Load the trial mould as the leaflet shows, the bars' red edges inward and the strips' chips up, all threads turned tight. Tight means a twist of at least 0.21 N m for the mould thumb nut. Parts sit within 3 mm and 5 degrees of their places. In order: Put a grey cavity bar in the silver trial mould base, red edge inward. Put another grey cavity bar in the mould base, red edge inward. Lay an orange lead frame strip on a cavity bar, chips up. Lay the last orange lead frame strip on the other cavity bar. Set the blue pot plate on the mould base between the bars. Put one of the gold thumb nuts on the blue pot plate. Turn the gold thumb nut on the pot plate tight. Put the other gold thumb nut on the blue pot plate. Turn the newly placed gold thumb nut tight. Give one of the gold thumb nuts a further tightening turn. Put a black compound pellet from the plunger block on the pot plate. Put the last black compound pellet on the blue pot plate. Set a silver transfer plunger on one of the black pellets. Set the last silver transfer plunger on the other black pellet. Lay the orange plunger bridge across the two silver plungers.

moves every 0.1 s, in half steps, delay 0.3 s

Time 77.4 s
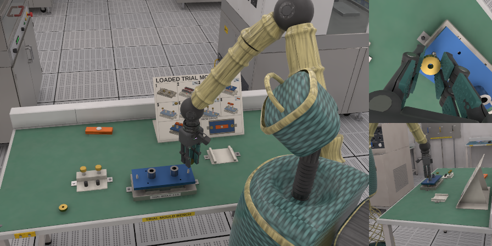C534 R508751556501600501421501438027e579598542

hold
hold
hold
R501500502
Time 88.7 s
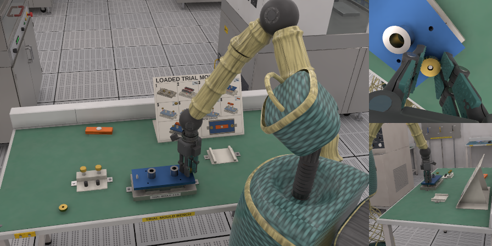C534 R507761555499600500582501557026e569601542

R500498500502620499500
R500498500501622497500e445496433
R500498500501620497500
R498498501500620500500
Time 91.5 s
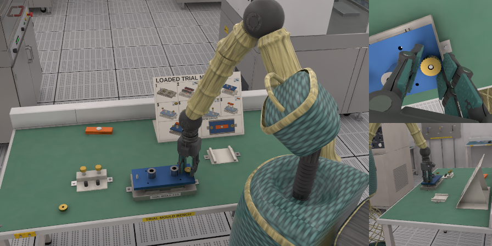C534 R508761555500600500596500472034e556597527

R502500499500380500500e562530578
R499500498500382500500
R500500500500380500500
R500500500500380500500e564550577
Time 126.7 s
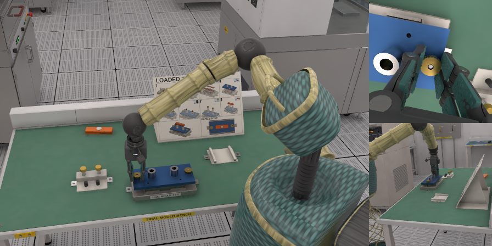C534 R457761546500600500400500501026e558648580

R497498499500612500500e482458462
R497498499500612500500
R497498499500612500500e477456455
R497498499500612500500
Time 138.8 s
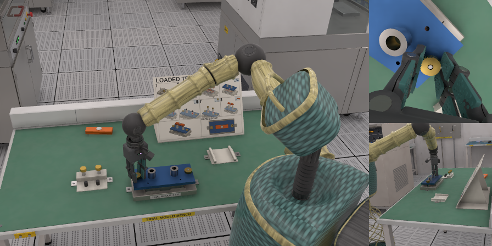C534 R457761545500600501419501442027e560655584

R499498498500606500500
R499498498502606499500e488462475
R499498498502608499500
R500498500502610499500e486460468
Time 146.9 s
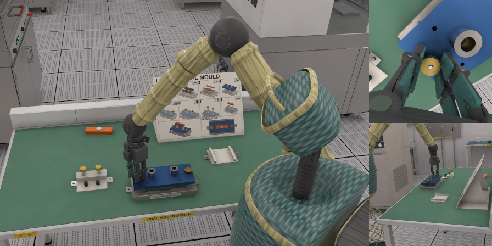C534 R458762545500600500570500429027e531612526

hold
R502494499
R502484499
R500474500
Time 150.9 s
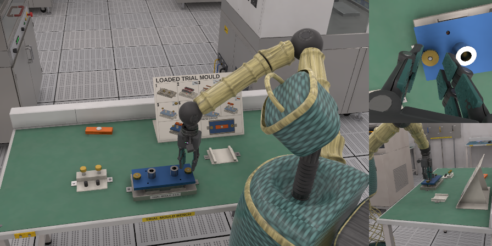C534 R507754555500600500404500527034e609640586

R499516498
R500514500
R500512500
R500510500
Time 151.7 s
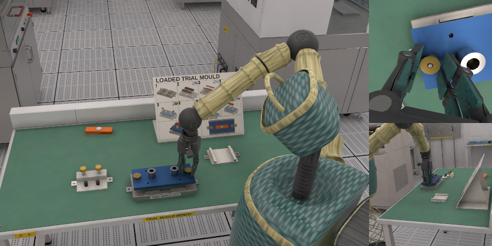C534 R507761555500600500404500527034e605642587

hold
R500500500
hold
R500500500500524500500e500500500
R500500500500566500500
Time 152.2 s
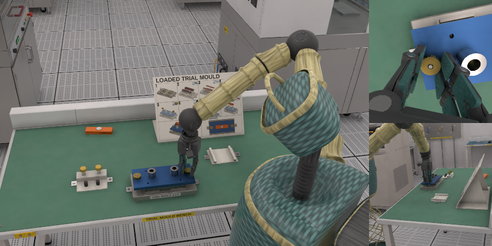C534 R507761555500600500404500527027e605642587

R500500500500596500500e487474485
R500500500502606499500e483470482
R500500500502608499500
R500500500501608497500e477464477
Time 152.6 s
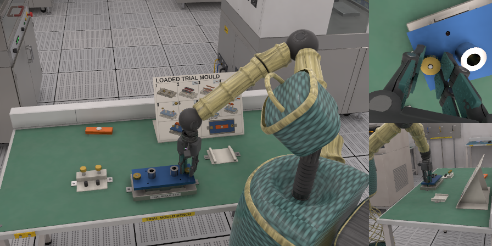C534 R507761555500600500412500547027e605641586

R498500501501608497500
R498500501499608498500e477462472
R498500501500610500500e475460471
R498500501502612499500e470458467
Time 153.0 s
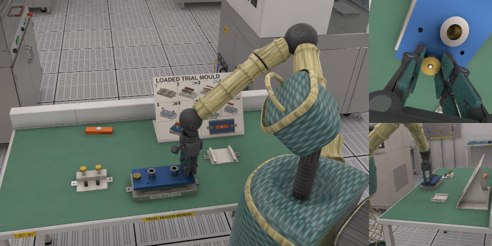C534 R507761555500600500471500596027e601634582

R498500501501614497500
R497500499502614499500e460448452
R497498499502614499500
R497498499502614499500e451446441
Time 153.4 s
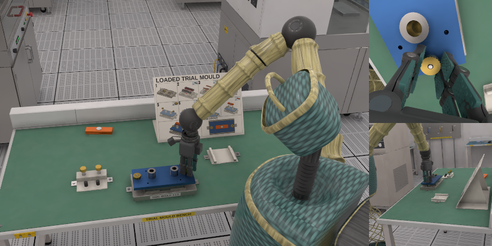C534 R507761555500600500549500587027e596625576

R497498499502614499500
R497498499502616499500e441446431
R497498499502618499500
R497498499499620498500e437454424
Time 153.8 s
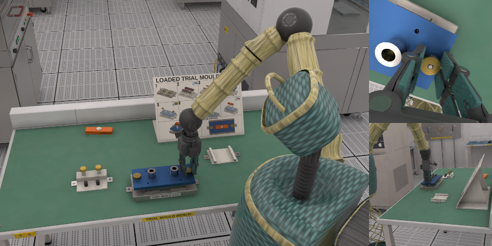C534 R507761555500600500597500523027e588615565

R497498499499618498500e440462425
R498498501500614500500e442468428
R499498503502604499500e445474433
R497498502503562501500
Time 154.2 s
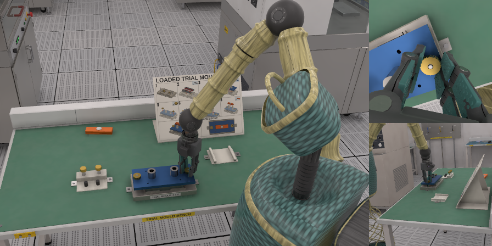C534 R507761555500600500582500443028e575605551

R496498501503522501500
hold
hold
R496498501500498500510
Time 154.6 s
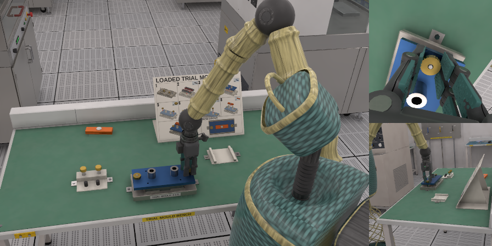C534 R508761555500600500530500405028e565600539

R496498501500498500507
hold
hold
R502498499
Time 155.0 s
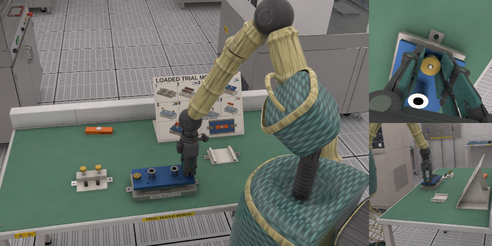C534 R507761555500600500526500403032e564600538

R500488500
R500480500e513488487
R501472497e513484479
R499468498e517480479
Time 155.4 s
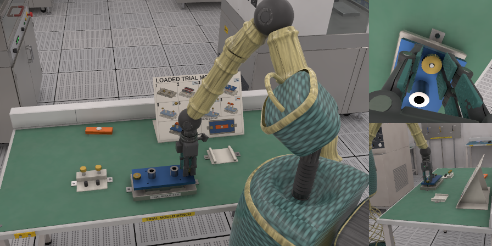C534 R507761555500600500526500403034e564599538

R499456498e528478481
R500444500
R500430500
R500424500
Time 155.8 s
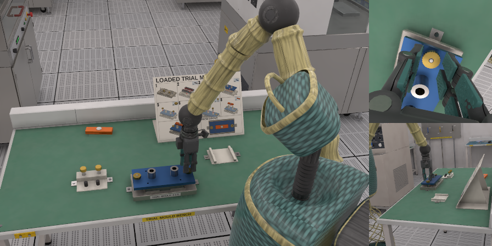C534 R507756555500600500526500403034e567596534

R499438498e550480485
R500460500e535488495
R498482501498500501500e515494497
Re504498499
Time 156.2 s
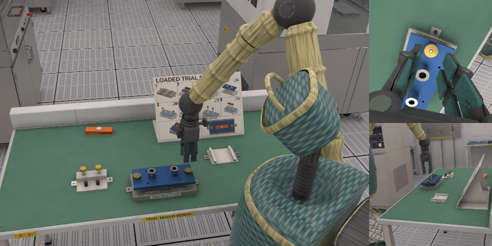C534 R507742555500600501526500403034e578590529

R499500498
hold
hold
hold
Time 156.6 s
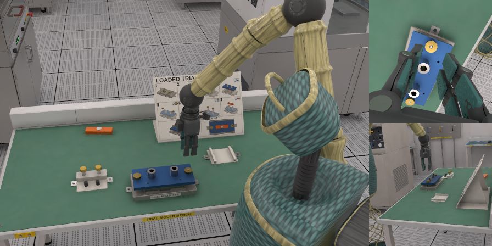C534 R507736555500600500526500403034e582589528

B501500504
B502500515
B504500530
R496500498 B505500543
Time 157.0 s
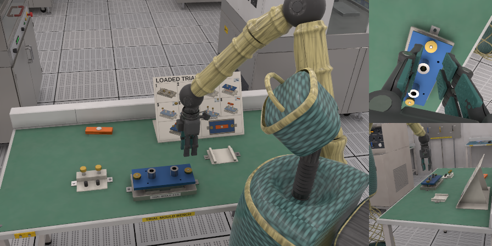C534 R507736555500600500526500403034e582589528

B507500555
R496500498 B508501564
B509501571
B510501573
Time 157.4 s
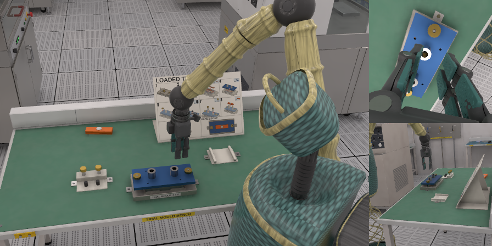C534 R496736550500600500534500406034e573589529

B510501573
B509501570
B508501563
B507501554
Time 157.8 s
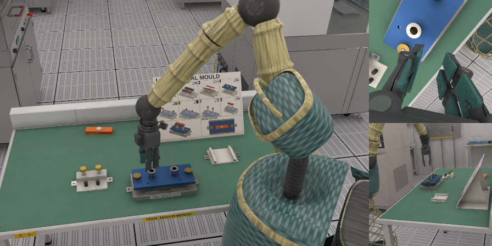C534 R467736532500600500552500415034e547589527

B505500542
R503498501 B504500529
R504498502 B502500515
hold
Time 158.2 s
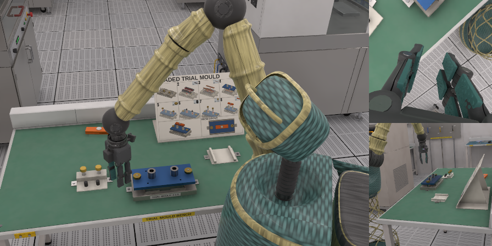C534 R445736510500600500568500426034e524589521

hold
hold
R500500500
hold
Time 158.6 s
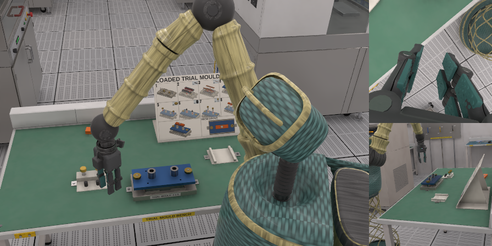C534 R440736503500600500571500430034e518589518

hold
R493506514500488500487
R484514530500472500500
R474524547500446500500e483536579
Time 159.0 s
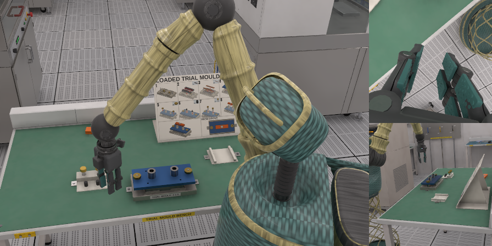C534 R440736504500600500571500430034e518589518

R468528560500424500500e484552605
R468528563500414500500e488560612
R469526557499412503500e493564608
R470524552499410503500e498566600
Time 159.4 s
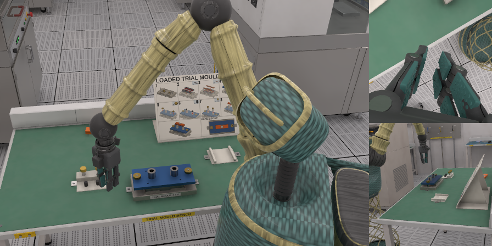C534 R437739510500600500585500447021e516593528

R471524551501410502500e499568592
R474524551501410502500e500570587
R474524551501410502500e500568579
R473526549501410502500e499570570
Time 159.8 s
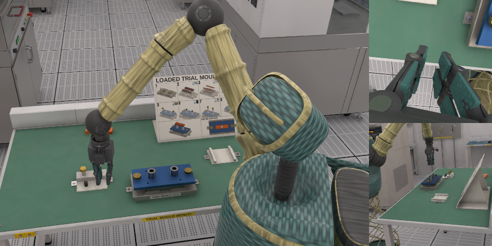C534 R430745522500600499599500510021e515607551

R474528547500410500500e498570564
R474534547500410500500e496570558
R473538549499410503500e494570552
R474550547499412503500e492570546
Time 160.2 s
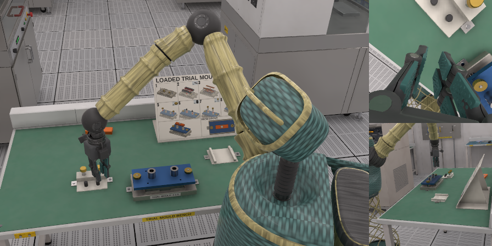C534 R424750534500600500571500570021e515622569

R477556542501418502500e487568538
R486554526501438502500
R493542512501460502500
R498520501501480502500
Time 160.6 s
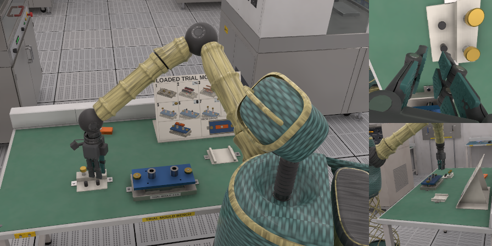C534 R419759544500600499513501599021e514638581

hold
hold
hold
R501510504
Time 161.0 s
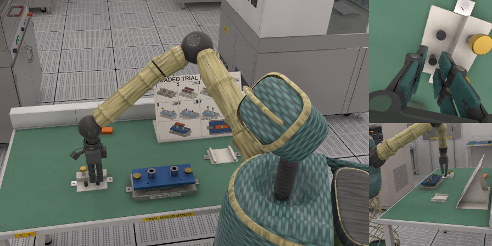C534 R417768548500600500479500598021e511646584

R503518508
R503520508
R502516503
R500512500
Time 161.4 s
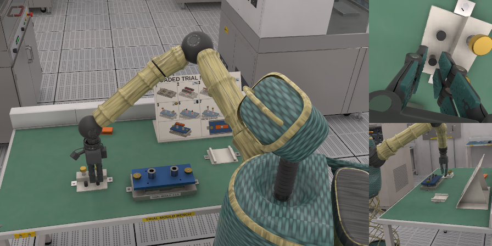C534 R417768549500600500479500598021e511646584

R499510498
hold
hold
hold
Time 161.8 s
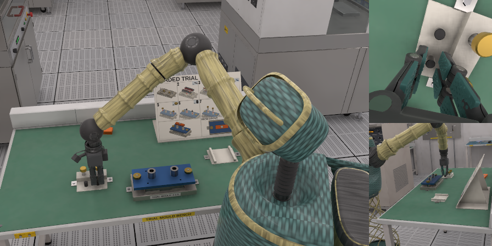C534 R417772550500600500479500598021e510647585

R502498499500500500479
hold
hold
hold
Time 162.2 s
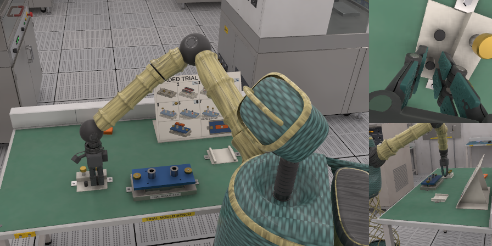C534 R417773550500600500480500598021e510647584

R499500498
hold
R499494498
R502482499e511498505
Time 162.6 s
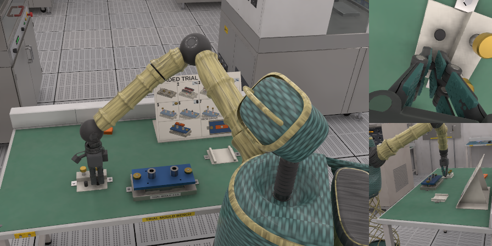C534 R417773550500600500480500598009e510647584

R502464499500504500500e518490505
R504446499500512500500e522478500
R513428498500524500500e535464498
R528410498500536500500e554452498
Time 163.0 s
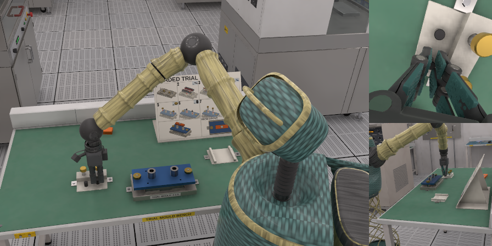C534 R417771550500600500480500598009e511647585

R549408501501546497500e569446499
R572418502501554497500e583448502
R592440503501558497500e595454506
R606460503499560498500e601462507
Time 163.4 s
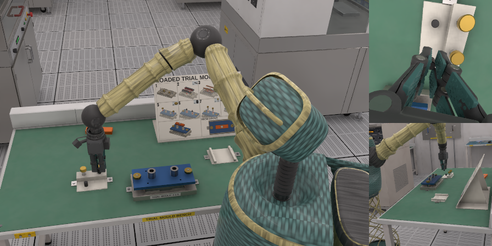C534 R421754550499600500501500600009e519640585

R612478504501564497500e600468505
R613490503501566497500e598472502
R615496502501564497500e599474496
R616494504501564497500e603472491
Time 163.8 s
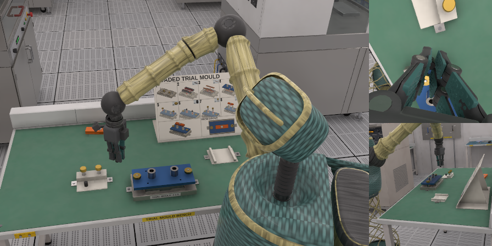C534 R441743551499600500543501590009e539630586

R593498495499548496500e583508512
R549504484497522492500e549574554
R517510486e528626580
R506508498498504497500e526648581
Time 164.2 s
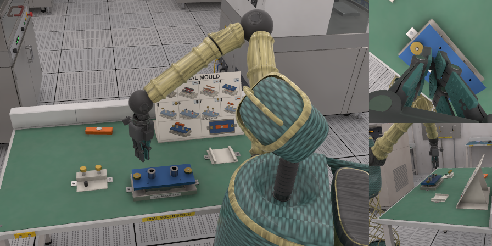C534 R465741551499600500579501562009e562625585

R512500507500506500500e532654573
R514494514502510503500e536650558
R513496513504510502500e528604534
R511500505503508501500e514552514
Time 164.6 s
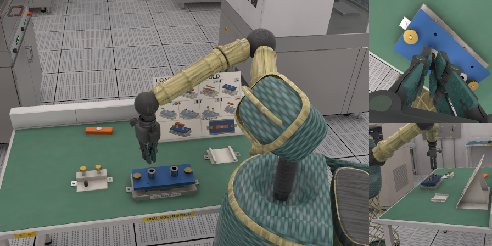C534 R469742549502600498583500556009e571647599

R509500499e509522506
R509500496500504500500e508522504
R511500498500506500500e511522505
R512500499500506500500e509520503
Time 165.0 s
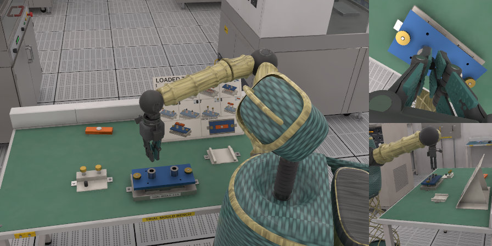C534 R472742552500600500586500550009e578670608

R510500501500504500500e509520503
R511500498500504500500
R511500498500506500500
R509500499
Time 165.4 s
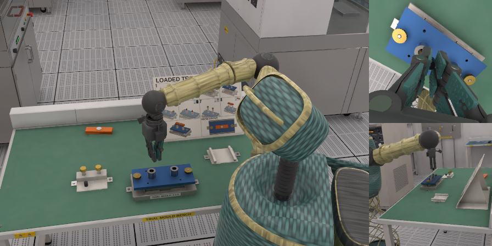C534 R475742552500600500588501547009e580674609

R510500501501504497500
R510498501501506497500
R511498498500506500500
R511500498500504500500
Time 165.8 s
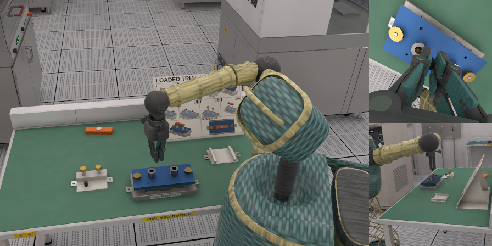C534 R476742551499600500589501545009e582679609

R512500499500504500500
R509500499500504500500
R516504499500508500500
R532508500502514499500
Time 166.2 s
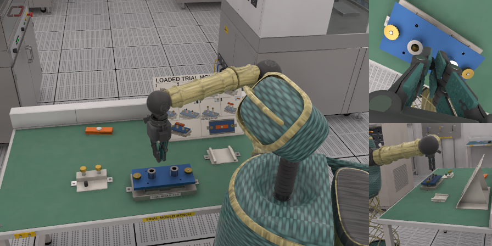C534 R479742552500600500591500541009e584683610

R546514500500518500500
R552518501500520500500e532640493
R544524501501520497500e532594490
R532530498502516496500e525552490
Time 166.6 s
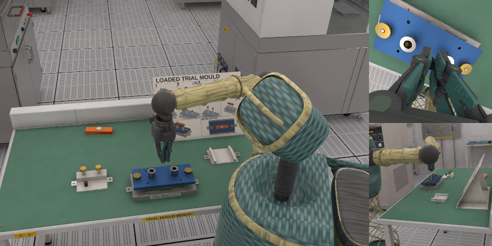C534 R484743552500600500594500534009e587696611

R517526496502510499500e516528492
R507512496e509508496
hold
hold
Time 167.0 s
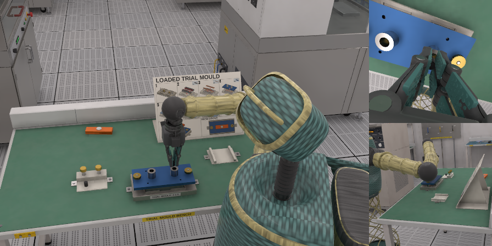C534 R492749552500600500598500521009e593720609

hold
R501506502
R503512505503500501500e511506498
R502510503e510496501
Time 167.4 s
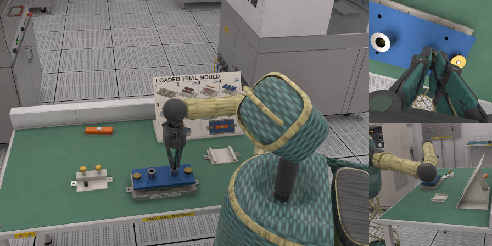C534 R493750552500600500598500520009e595721609

R500504500e503490501
R499506498e503492501
R499512498e502492499
R500514500e504494499
